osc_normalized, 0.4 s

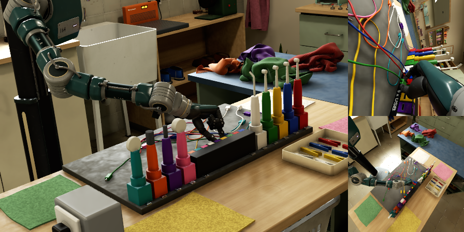R 751 -184 63, 56 -8 -82, 35 93 15, 3, tips 18 35 123, 17 60 125, 7 45 63, -10 42 56, -22 42 51. Base. Camera 1320 -1635 710, -42 84 -34, 91 41 -8

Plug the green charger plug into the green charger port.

[0.016, -0.010, 0.000, 0.005, 0.002, 0.012, 1.00, 0.000, 0.000, 0.000, 0.000, 0.000, 0.000, 0.000, 0.000, 0.000, 0.000, 0.000, 0.000, 0.000, 0.000, 0.000, 0.000, 0.000, 0.000]
